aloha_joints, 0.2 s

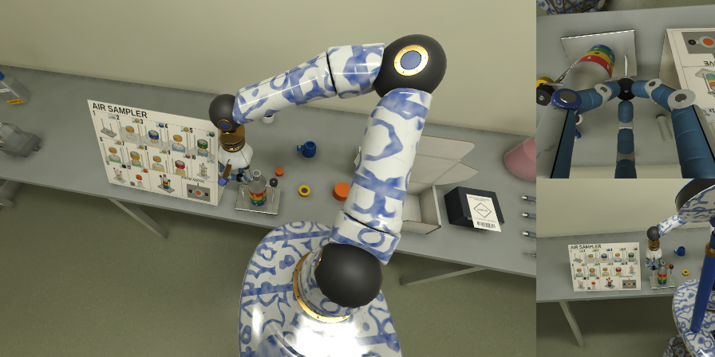R joints -150 -50 -100 122 -58 63 41, 380 191 166, 0 0 -100, 76 64 0, 16, tips 0 -16 146, 14 8 147, -14 8 146. Torso joints 575. Base. Head -6 60. Camera 6 144 782, 50 -5 -87, -10 -99 0
[-2.624, -0.868, -1.741, 2.138, -1.005, 1.095, 0.716, 0.11, 0.000, -0.016, 0.146, 0.014, 0.008, 0.147, -0.014, 0.008, 0.146, 0.575, 0.000, 0.000, 0.000, -0.104, 1.049]

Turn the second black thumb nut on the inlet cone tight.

[-2.631, -0.885, -1.747, 2.141, -1.026, 1.095, 0.644, 0.11, 0.000, -0.016, 0.147, 0.014, 0.009, 0.147, -0.014, 0.007, 0.147, 0.575, 0.000, 0.000, 0.000, -0.104, 1.049]
